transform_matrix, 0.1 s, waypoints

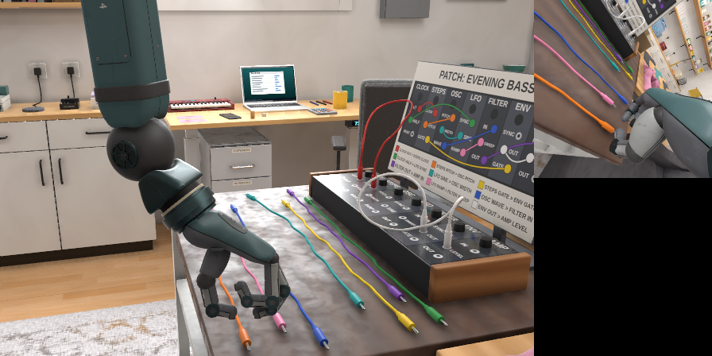R 317 -375 851, -15 -21 -97, 80 -60 0, 8, tips 17 30 106, 18 63 108, 7 44 74. Camera -10 -821 1188, 61 75 -28, 78 -63 -1
matrix: 0.579 0.801 -0.153 0.317 0.774 -0.599 -0.205 -0.375 -0.256 0.000 -0.967 0.851; gripper: 0.008; thumb: 0.017 0.030 0.106; index: 0.018 0.063 0.108; middle: 0.007 0.044 0.074

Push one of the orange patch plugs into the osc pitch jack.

matrix: 0.572 0.806 -0.151 0.319 0.780 -0.591 -0.205 -0.368 -0.255 -0.001 -0.967 0.838; thumb: 0.018 0.030 0.106
